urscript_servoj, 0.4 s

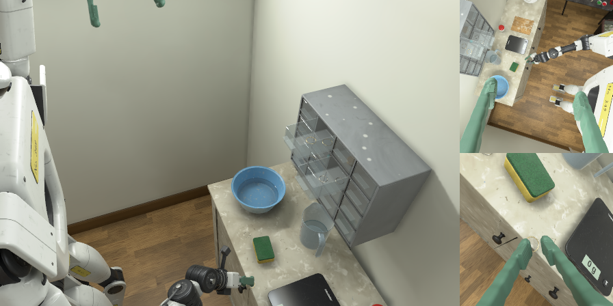R joints 17 27 -37 91 -6 -47 -9, 549 -244 42, 65 8 -76, 67 -53 52, 16. L joints 170 5 -142 59 79 89 29, 360 14 929, 14 -41 -90, -99 -14 -9, 124. Torso joints 595. Camera 306 -729 1248, 24 65 -72, 94 -35 0
servoj([0.2975, 0.4746, -0.6516, 1.5871, -0.0961, -0.8289, -0.1494]) # right
rq_move(222) # right
servoj([2.9629, 0.0904, -2.4711, 1.0286, 1.3708, 1.5523, 0.5087]) # left
rq_move(0) # left
set_torso([0.595])

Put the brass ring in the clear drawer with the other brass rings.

servoj([0.3165, 0.5203, -0.9319, 1.5562, 0.3446, -0.7199, -0.4979]) # right
